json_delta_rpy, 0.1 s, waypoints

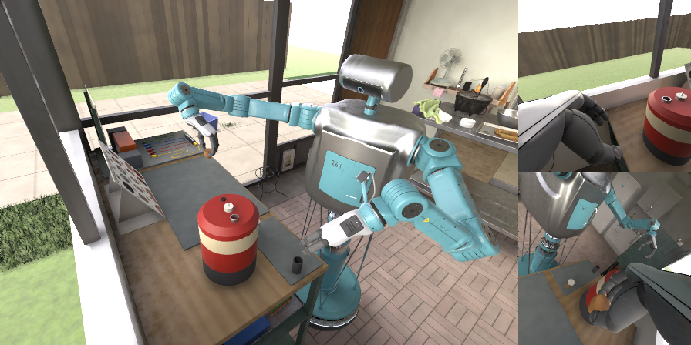R 466 -417 368, 0 0 -100, -8 100 0, 25, tips 16 26 124, 22 67 125, 4 66 125. L 563 103 358, -9 -54 -84, -98 18 0, 50, tips 15 -14 124, 21 -79 125, 4 -79 126. Base. Camera 996 271 832, -65 -53 -55, -66 75 5

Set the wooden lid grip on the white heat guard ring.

{"right": {"position": {"x": 0.1, "y": -0.4, "z": 0.0}, "rotation": {"roll": 0.0, "pitch": -0.1, "yaw": 0.0}, "grip": 0.11, "thumb": {"thumb_x": 2.4, "thumb_y": 21.0, "thumb_z": -6.3}, "index": {"index_x": -1.3, "index_y": -15.1, "index_z": -4.5}, "middle": {"middle_x": 0.5, "middle_y": -6.2, "middle_z": -2.1}}, "left": {"position": {"x": -0.3, "y": -1.0, "z": 1.0}, "rotation": {"roll": 0.3, "pitch": 0.1, "yaw": 0.3}, "thumb": {"thumb_x": 0.1, "thumb_y": 0.2, "thumb_z": 0.0}, "index": {"index_x": 0.0, "index_y": -0.2, "index_z": 0.4}, "middle": {"middle_x": 0.0, "middle_y": -0.1, "middle_z": 0.0}}, "base": {"forward": 31.9, "left": 75.6, "turn_left": 5.4}}
